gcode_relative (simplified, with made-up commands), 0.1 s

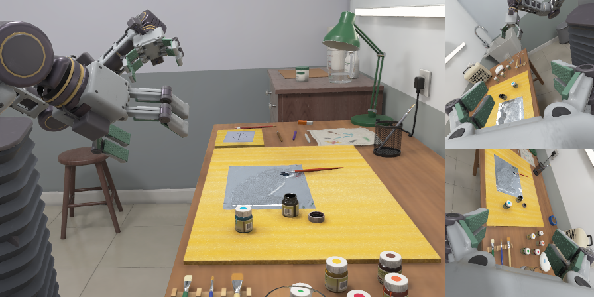R 471 -322 270, 70 40 -60, 69 -60 41, 112. L 518 147 326, -7 -92 -38, -94 19 -28, 112. Camera 422 -982 439, 22 93 -28, 97 -24 -4

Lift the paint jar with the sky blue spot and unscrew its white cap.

T1 G91 G1 X-0.1 Y0.4 Z-0.5 A0.0 B0.0 C0.0 S71.9
T2 G91 G1 X0.0 Y0.3 Z-0.3 A0.0 B0.0 C0.0 S72.0
